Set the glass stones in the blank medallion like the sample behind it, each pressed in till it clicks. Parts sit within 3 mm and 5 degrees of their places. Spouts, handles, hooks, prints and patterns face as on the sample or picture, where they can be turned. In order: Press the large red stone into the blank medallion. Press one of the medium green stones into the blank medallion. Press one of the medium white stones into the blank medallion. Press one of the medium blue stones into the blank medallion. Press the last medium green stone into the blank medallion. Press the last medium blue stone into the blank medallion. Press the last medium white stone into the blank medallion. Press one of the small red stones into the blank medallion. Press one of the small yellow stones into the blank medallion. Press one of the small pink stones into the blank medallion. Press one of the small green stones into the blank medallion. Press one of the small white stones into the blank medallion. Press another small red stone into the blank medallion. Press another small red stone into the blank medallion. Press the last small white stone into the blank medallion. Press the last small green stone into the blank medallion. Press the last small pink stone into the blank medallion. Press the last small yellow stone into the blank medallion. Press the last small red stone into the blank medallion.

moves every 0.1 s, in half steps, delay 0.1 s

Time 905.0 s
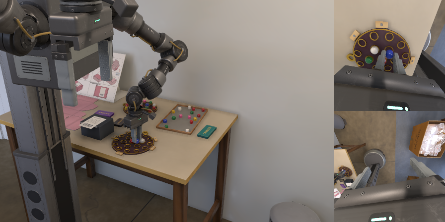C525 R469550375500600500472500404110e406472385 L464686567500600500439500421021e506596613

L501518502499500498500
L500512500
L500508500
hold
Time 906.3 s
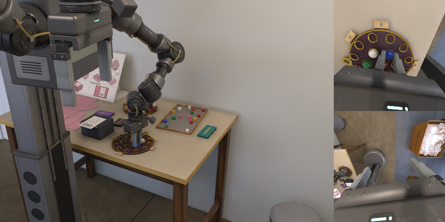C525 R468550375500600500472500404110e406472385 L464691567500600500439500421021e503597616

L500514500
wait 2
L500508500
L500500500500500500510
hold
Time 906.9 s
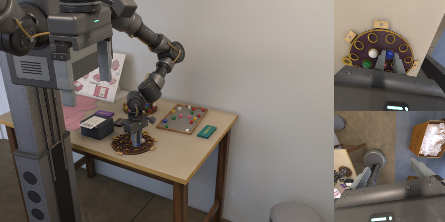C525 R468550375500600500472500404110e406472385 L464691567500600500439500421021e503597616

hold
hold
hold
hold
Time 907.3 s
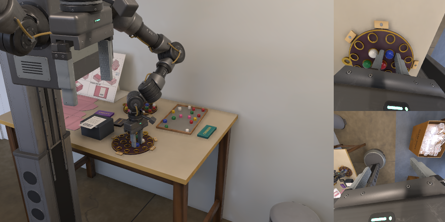C525 R469549375500600500472500404110e406472385 L464691567500600500439500421031e503597616

hold
L501482502
L505466506
L519470531
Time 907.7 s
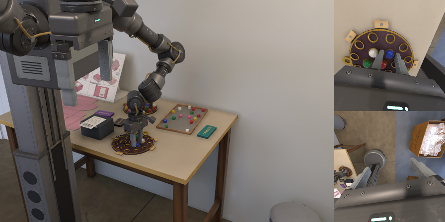C525 R469550375500600500472500404110e406472385 L464689567500600500439500421031e503597616

L534482560
L545488579
L548494587
L549496589e466432583
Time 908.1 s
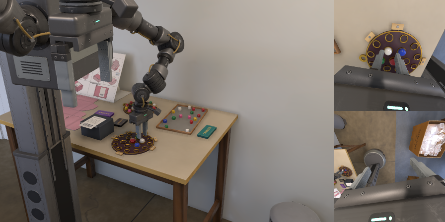C525 R469550374500600500472500404110e406472385 L471684578500600500439500421031e501587630

L551498587
L551498584
L550498586
L551500587
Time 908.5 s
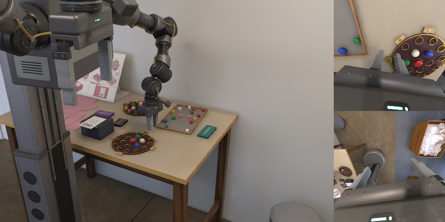C525 R469550375500600500472500404110e406472385 L482684597500600500439500421031e493573646

L550502586
L550502586
L551504587
L550506586
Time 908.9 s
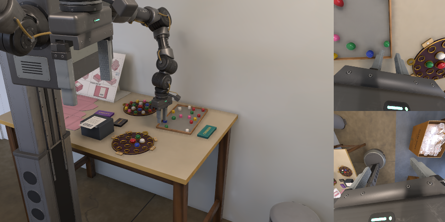C525 R469549375500600500472500404110e406472385 L493684616500600499439500421031e487564654

L547506583
L542506573e501490502
L533508558
L521506537
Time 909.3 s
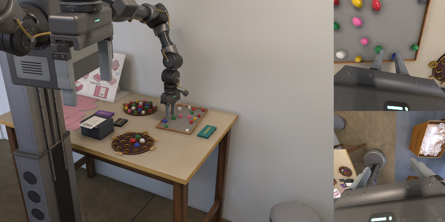C525 R469550375500600500472500404110e406472385 L503685634500600500439500421031e484560657

L510504520
hold
L501500502
L500500500
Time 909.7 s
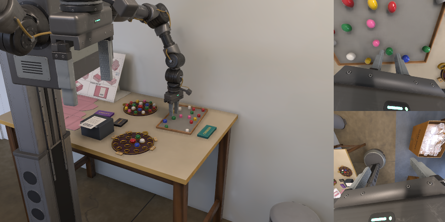C525 R469550375500600500472500404110e406472385 L507686639500600499439500421031e485560656

hold
L500502500
L500516500
L499526498
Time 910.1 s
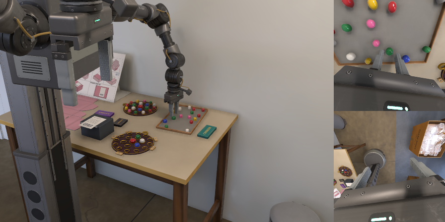C525 R469550375500600500472500404110e406472385 L507687639500600500439500421031e485561656

L499522498
L500512500501500502500
L500506500
hold
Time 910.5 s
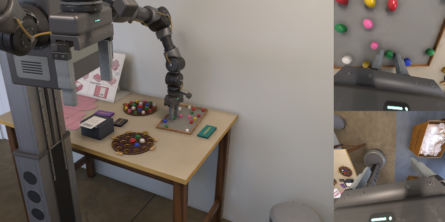C525 R469550375500600500472500404110e406472385 L507691639500600500439500421031e487564654

hold
L500498500500500500469
hold
L500500500
hold
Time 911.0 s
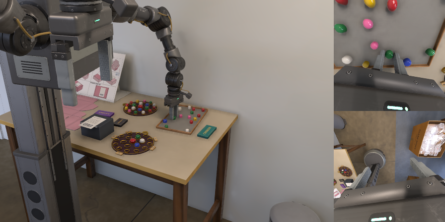C525 R469550375500600500472500404110e406472385 L507691639500600500439500421022e487564654

hold
hold
L499476498
L495456494
L477460467500498500500
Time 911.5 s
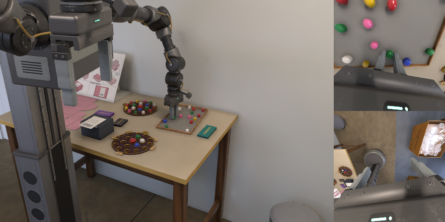C525 R469550375500600500472500404110e406472385 L507689639500600500439500421021e486563655

L456476441
L445488424500498500500
L438492414500496500500
L436496413
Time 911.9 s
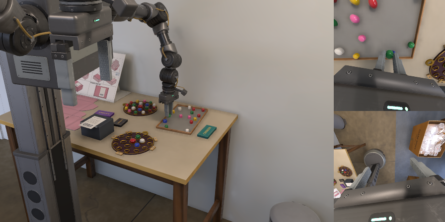C525 R468550375500600500472500404110e406472385 L498683628500600500440500420021e484560657

L438498414498498501500e522526480
L436498413498496501500
L438498411
L436502413500498500500
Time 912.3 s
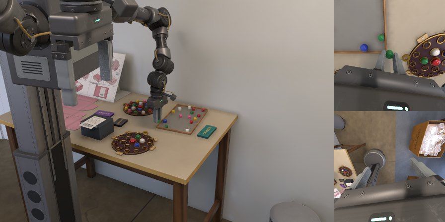C525 R469550375500600500472500404110e406472385 L484682609500600500442500418021e488566653

L436502413500498500500
L435502411500496500500
L435504411e541574419
L436504413500498500500e543578400
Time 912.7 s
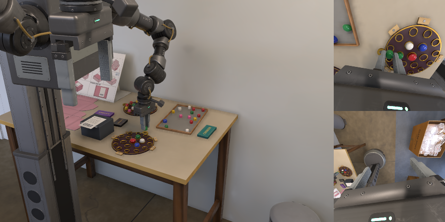C525 R469550375500600500472500404110e406472385 L470682590500600500444500417021e494579642

L439506416500498500500e541580384
L446508425
L460508442501498502500
L473506463501496502500
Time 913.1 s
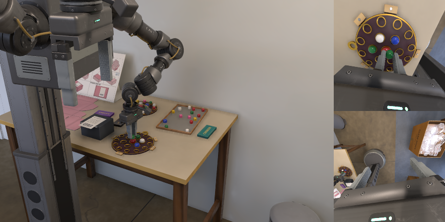C525 R469550375500600500472500404110e406472385 L457684572500600500445500416021e502596619

L485506481
hold
L497502500
hold
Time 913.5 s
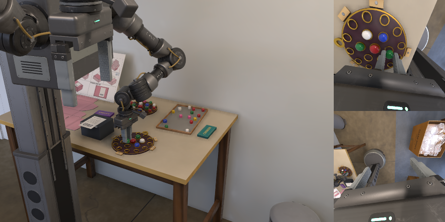C525 R469550375500600500472500404110e406472385 L453685566500600500446500416021e504602607

hold
L498516501
L498530501
L501530502
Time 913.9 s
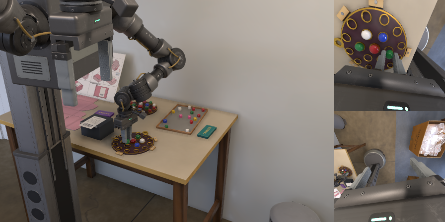C525 R469550375500600500472500404110e406472385 L453686566500600501447500415021e503602608

L501522502
L500516500
L500516500
hold
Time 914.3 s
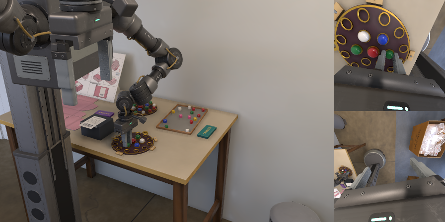C525 R469549375500600500472500404110e406472385 L453691567500600500446500416021e500602612

L500514500500500500500
hold
L500514500
hold
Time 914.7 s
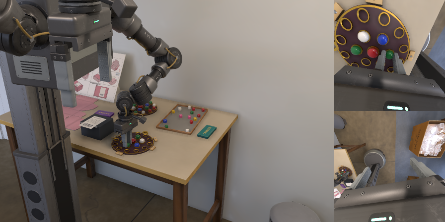C525 R468550374500600500472500404110e406472385 L453691567500600500446500416021e500602613

L500506500
L500500500500500500510
hold
L500498500
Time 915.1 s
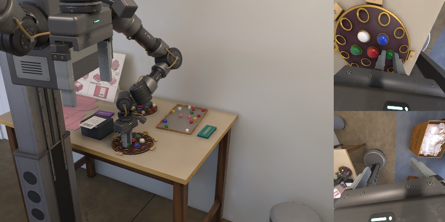C525 R469550375500600500472500404110e406472385 L453691567500600500446500416021e500603613

hold
hold
hold
hold
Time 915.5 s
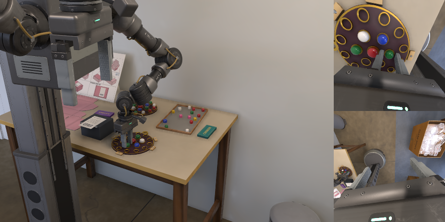C525 R469549375500600500472500404110e406472385 L453691567500600500446500416031e500603612

hold
L500482500
L505466506
L522468531
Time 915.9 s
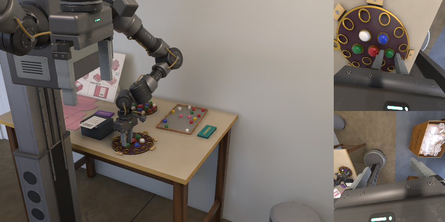C525 R469549375500600500472500404110e406472385 L453688567500600500446500416031e500602612

L538482562
L550490580
L554494588
L558496590
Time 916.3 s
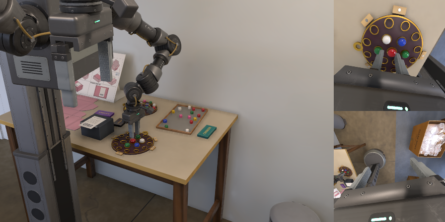C525 R469550375500600500472500404110e406472385 L462684580500600500446500416031e499591629

L558496587
L556498584
L557500585
L558502587e475444540
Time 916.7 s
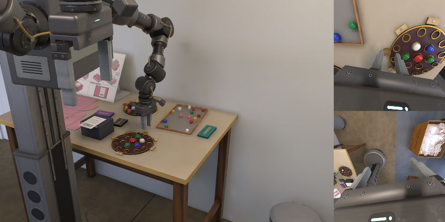C525 R469550375500600500472500404110e406472385 L475684599500600500446500416031e490575648

L556504588
L556506588
L554506585
L547506573
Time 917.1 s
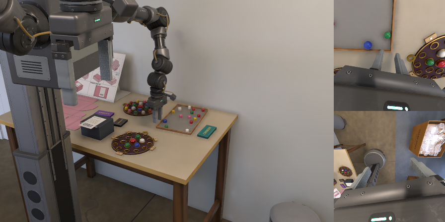C525 R469549375500600500472500404110e406472385 L487685618500600500446500416031e485564655

L539508559
L524506537
L513504520
hold
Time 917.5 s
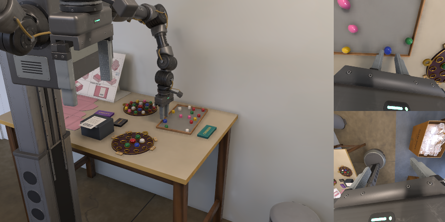C525 R469550375500600500472500404110e406472385 L494686629500600500446500416031e483561657

L501500502
L500500500
hold
L500502500
L499516498
L499528498
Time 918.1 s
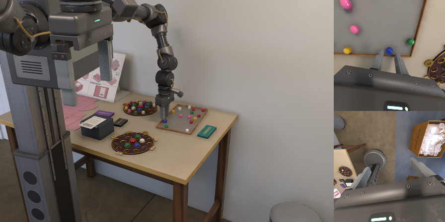C525 R469550375500600500472500404110e406472385 L495687630500600500446500416031e483561657

L499524498
L501512502
hold
hold
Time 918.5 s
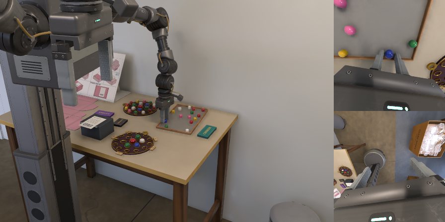C525 R469550375500600500472500404110e406472385 L495691630500600500446500416031e484565655

L497500500500500500469
hold
L500500500
hold
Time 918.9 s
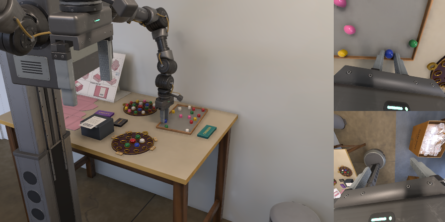C525 R469550375500600500472500404110e406472385 L495691630500600500446500416022e484565655

hold
hold
L499476498
L495456494
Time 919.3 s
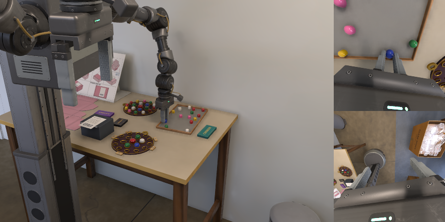C525 R469550375500600500472500404110e406472385 L495691630500600500446500416021e484565655

L476460473
L455476449
L441486435e509510493
L436492428
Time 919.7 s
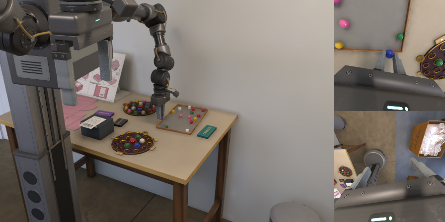C525 R469550375500600500472500404110e406472385 L488683622500600500446500416021e482561658

L436496425
L433498425
L433500425
L433500425
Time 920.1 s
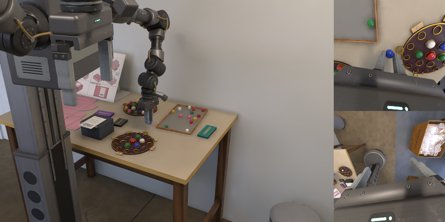C525 R469550375500600500472500404110e406472385 L474682606500600500446500416021e485567654

L433502425
L433504425
L435506424e523576436
L438506427
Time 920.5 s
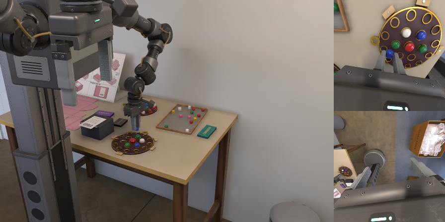C525 R469550375500600500472500404110e406472385 L459683590500600500446500416021e489581646

L447508440
L456508451
L470506468
L485504484
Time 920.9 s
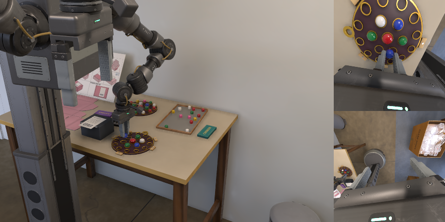C525 R469550375500600500472500404110e406472385 L448684577500600500446500416021e492596631

L493504495
hold
hold
hold
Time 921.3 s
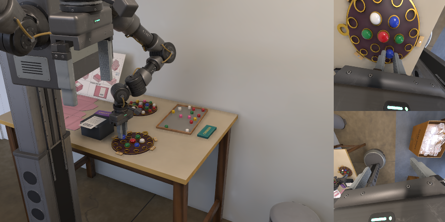C525 R469550375500600500472500404110e406472385 L447685576500600500446500416021e493599627

L500514500
L500530500
L500530500
L500522500
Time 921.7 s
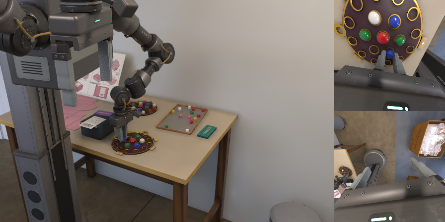C525 R469550375500600500472500404110e406472385 L447689576500600500446500416021e491600628

L500516500
L500516500
hold
hold
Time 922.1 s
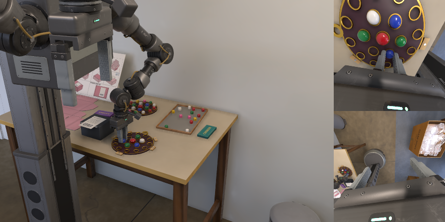C525 R468550374500600500472500404110e406472385 L447691576500600500446500416021e490600629

hold
hold
L500508500
L500500500500498500510
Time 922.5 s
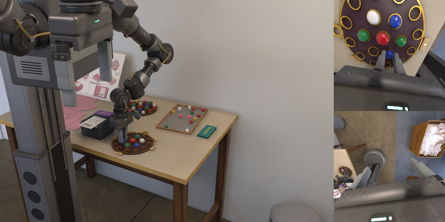C525 R469550375500600500472500404110e406472385 L447691576500600500446500416021e490600629

hold
hold
hold
L499498498
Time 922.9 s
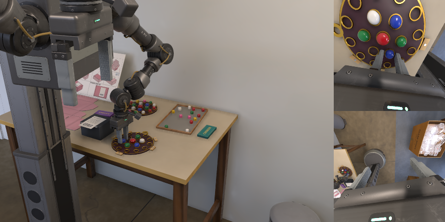C525 R469549375500600500472500404110e406472385 L447691576500600500447500415031e490600629

hold
R500500500
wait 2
L501482502e512492496
L505466506e515484503
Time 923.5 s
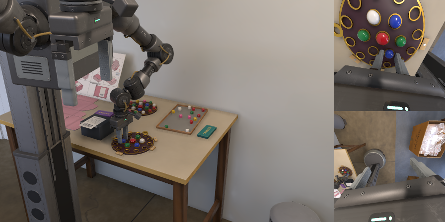C525 R469549375500600500472500404110e406472385 L447691576500600500447500415031e490600629

L525470531e505458539
L544482562e491430573
L557490582e481416583
L562494589e477416574
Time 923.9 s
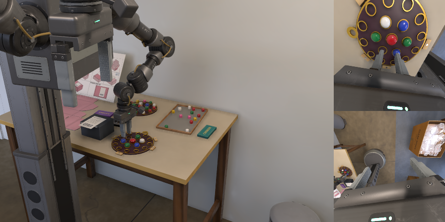C525 R469550374500600500472500404110e406472385 L452685583500600500447500415031e491591637

L565496589e475418565
L565496586
L564496587
L564498587
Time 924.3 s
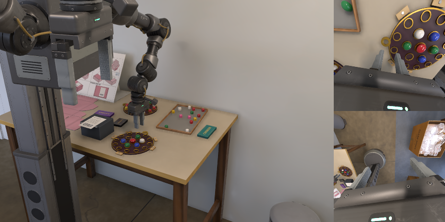C525 R469549375500600500472500404110e406472385 L466684602500600500447500415031e486573651

L565500589
L562500589
L562500589
L565500586
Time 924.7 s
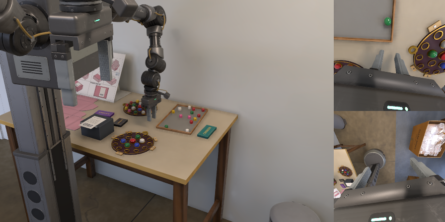C525 R469549375500600500472500404110e406472385 L480684621500600500447500415031e480561659

L564502587
L564502587
L563502590
L565502589
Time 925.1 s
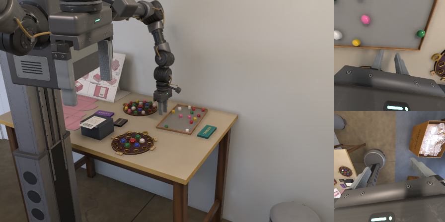C525 R469550375500600500472500404110e406472385 L494684640500600499447500415031e478557661

L564504587
L561506584e526514485
L555508574
L544506557
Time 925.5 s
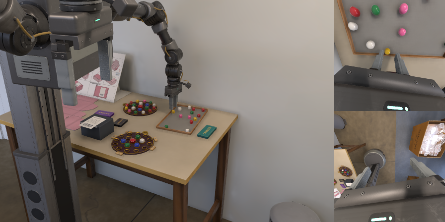C525 R469549375500600500472500404110e406472385 L508685660500600499447499415031e481558659

L525506539
L514504522
L506502508
hold
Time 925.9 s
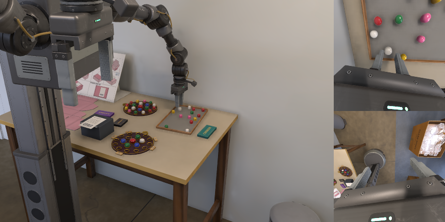C525 R469549375500600500472500404110e406472385 L515686668500600499447499415031e485562656

hold
L500514500
L500528500501502502500
L500524500
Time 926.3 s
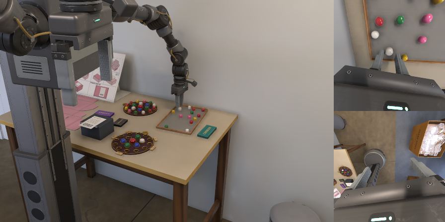C525 R469550375500600500472500404110e406472385 L515688669500600500447500415031e485563655

L500512500500500500500
hold
L500502500
L500500500500500500469
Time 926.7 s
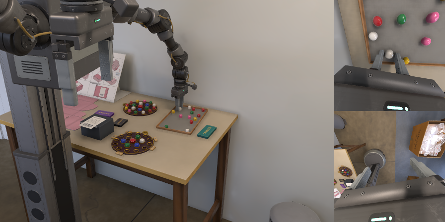C525 R469549375500600500472500404110e406472385 L515691669500600500447500416031e487566654

hold
hold
hold
hold
